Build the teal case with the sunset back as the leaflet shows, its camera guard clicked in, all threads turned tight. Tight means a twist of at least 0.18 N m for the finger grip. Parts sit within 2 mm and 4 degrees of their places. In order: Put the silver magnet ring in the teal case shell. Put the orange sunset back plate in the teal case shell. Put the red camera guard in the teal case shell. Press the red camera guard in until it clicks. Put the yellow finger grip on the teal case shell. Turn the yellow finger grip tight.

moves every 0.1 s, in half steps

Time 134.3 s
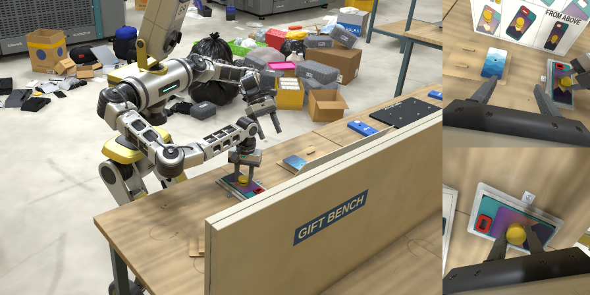C530 R525727578500600500406500535036e466682539 L553702620540577450422500438077e534681716

R502500500500602500500
R502500500500564500500
R500500500500524500500
R500500500500504500500
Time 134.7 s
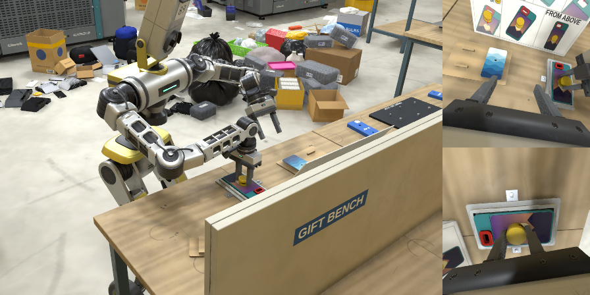C530 R526727578500600500427500568036e466684540 L553702620540577450422500438077e534681716

hold
R500500500500500500510
R500500500500500500508
hold
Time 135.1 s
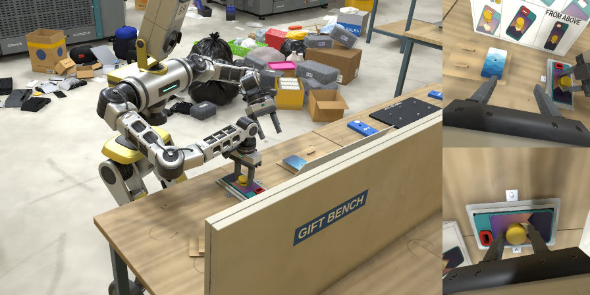C530 R526727578500600500427500568044e466684540 L553702620540577450422500438077e534681716

hold
R500500500500492500500
R500500500500454500500
R500500500500414500500
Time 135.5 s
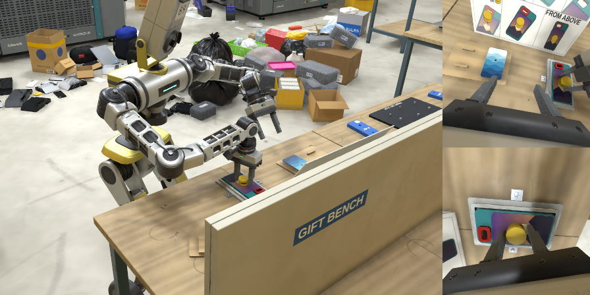C530 R526727578500600500413500549044e466683539 L553702620540577450422500438077e534681716

R500500500500396500500
R500500500500394500500
R500500500500392500500
R498500500500392502500
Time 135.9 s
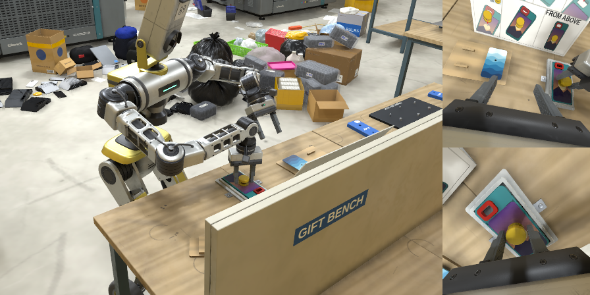C530 R525727578500600500404500471044e466680538 L553702620540577450422500438077e534681716

R500500500500392500500
R500500500500392500500
R500500500500392500500
R500500500500394500500
